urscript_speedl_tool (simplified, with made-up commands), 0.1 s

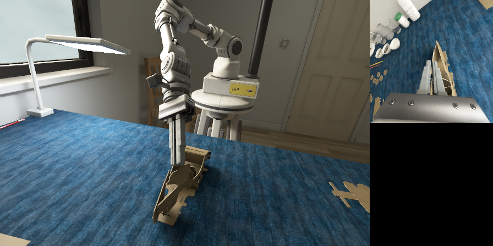R 2 227 346, 8 68 -73, -76 52 40, 4. Camera 326, 3 38 92, 100 -7 0

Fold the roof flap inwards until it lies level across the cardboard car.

speedl(in_tool([-0.004, -0.029, 0.006, -0.59, -0.01, -0.47]), a=5)
rq_move(255)
